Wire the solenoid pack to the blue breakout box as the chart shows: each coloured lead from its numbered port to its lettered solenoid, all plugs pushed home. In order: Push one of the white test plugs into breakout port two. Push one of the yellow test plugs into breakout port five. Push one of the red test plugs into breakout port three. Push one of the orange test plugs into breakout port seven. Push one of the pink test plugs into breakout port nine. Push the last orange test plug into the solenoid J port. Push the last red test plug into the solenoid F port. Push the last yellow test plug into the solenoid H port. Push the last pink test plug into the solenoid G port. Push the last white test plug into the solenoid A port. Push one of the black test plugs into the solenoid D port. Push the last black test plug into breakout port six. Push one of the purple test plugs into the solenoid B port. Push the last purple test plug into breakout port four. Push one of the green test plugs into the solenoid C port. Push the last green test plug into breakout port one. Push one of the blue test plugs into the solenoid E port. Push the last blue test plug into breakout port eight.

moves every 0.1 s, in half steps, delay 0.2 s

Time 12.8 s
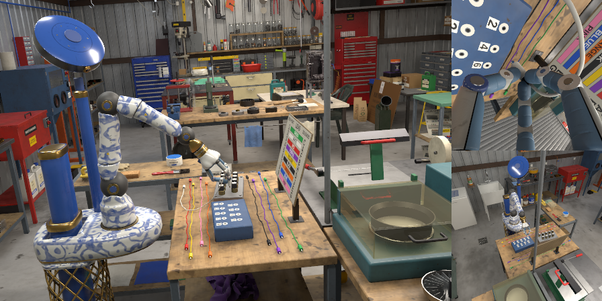C515 R496650670564577503576436506008t500482647i509500643m492501643e385560662

R506550506
R500528504
hold
R497502499
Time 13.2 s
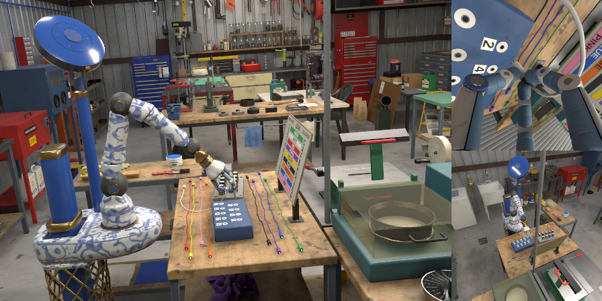C515 R498660671565576504576435505008t500482647i509500643m492501643e393561663

hold
hold
hold
hold
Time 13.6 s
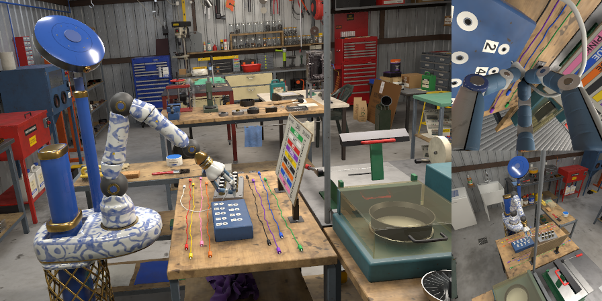C515 R497661671565576504576435505008t500482647i509500643m492501643e393561663

hold
hold
hold
hold
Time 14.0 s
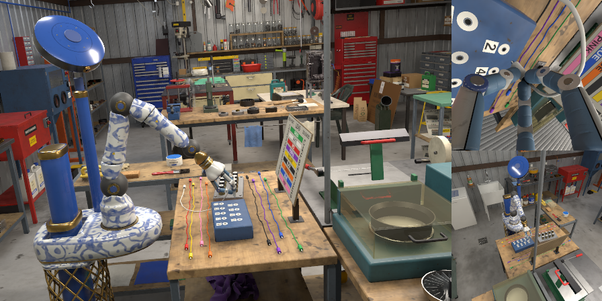C515 R497661671564576504576435505008t500482647i509500643m492501643e393561663

hold
R502506499
R503512501
R503514501
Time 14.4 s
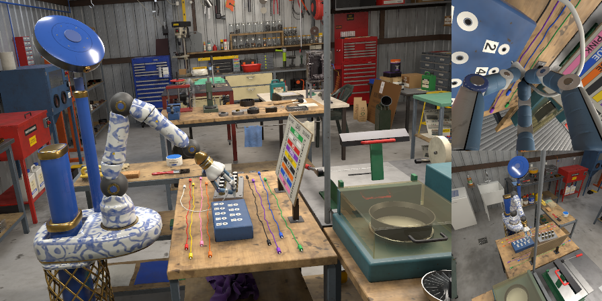C515 R497661671564576504576435506008t500482647i509500643m492501643e394562663

R501514502
R501514502503500501500
R503510501
R502504499500500500500
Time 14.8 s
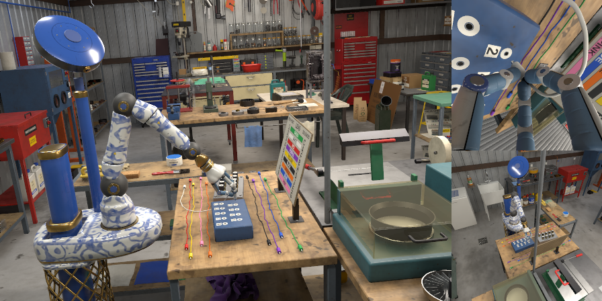C515 R498664672564577505576436505008t500482647i509500643m492501643e396562663

hold
hold
hold
R499506498
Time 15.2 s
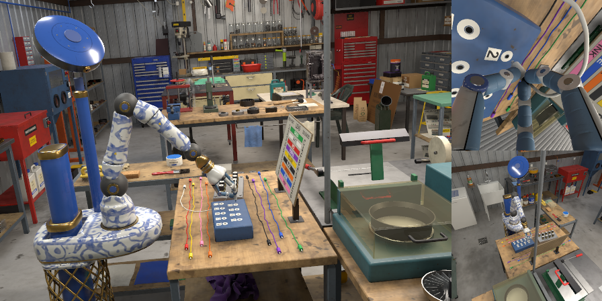C515 R498665672564577505576436505008t500482647i509500643m492501643e397562663

R497512499
R499512498
R500508500
R500508500
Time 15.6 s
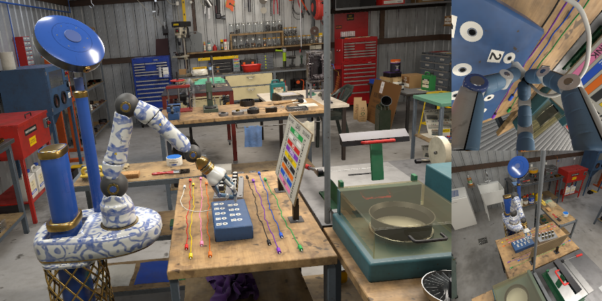C515 R498667671564577505576436505008t500482647i509500643m492501643e398563664

R500508500
R500508500
R498508501
hold
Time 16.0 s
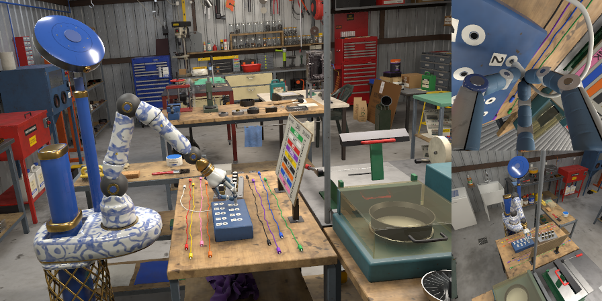C515 R498669671564576505576436505008t500482647i509501643m492501643e399563664

hold
R500504500
hold
hold
R498510501
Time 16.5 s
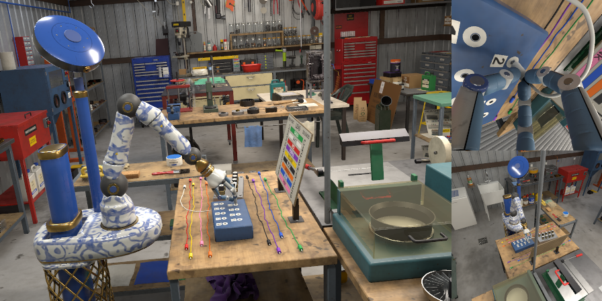C515 R498669671565576505576435505008t500482647i509501643m492501643e400563664

R496516500
R496520500
R497520499
R498522501
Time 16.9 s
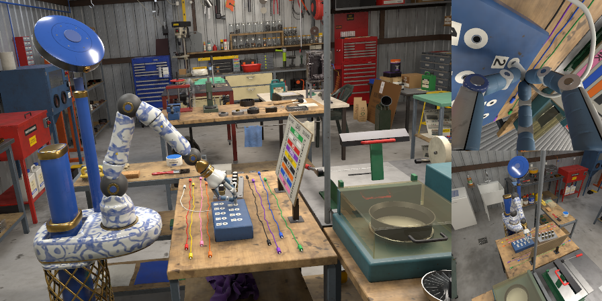C515 R497670671565576505576435505007t500483647i510502643m492502643e400563664

R498522501i483494489
Rm517492489
R498518501499500503500i483493489m517492489
hold
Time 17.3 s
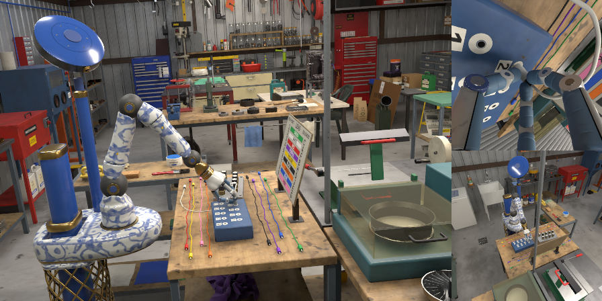C515 R497672671565576505575434505008t500483647i509504643m492505643e401564665

hold
R503502501i505504504m496502503
R507490501i507505504m492505504
R505488502i508507505m490506505
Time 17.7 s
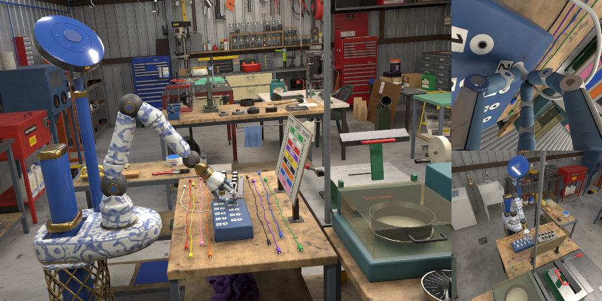C515 R497672671565576505575434505009t500483647i509504643m492505643e401564665

R500488500i506504503
R487474498i501501500m499501500
R475456496498500501500i499499499m502499499
R461438492494498501500
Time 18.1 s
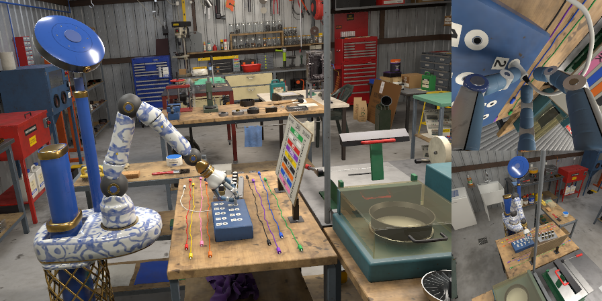C515 R497669671564576505576435505022t500483647i517510648m483510648e398563664

R451428486489494504500
R443432467474486510500i499499500
R440444449457478517500
R445466441448474522500
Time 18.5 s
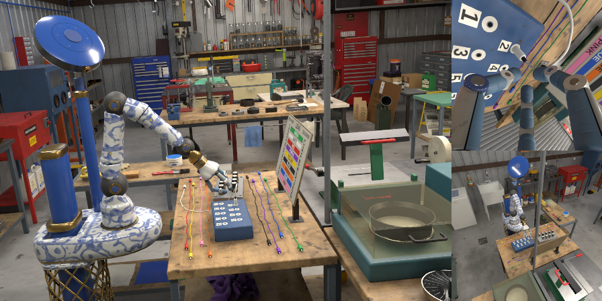C515 R488655669563578502577438513019t500483647i515509647m485509647e379559660

R453486439447470525500
R460502440447470529500
R464510440449470533500
R467516440450470534500
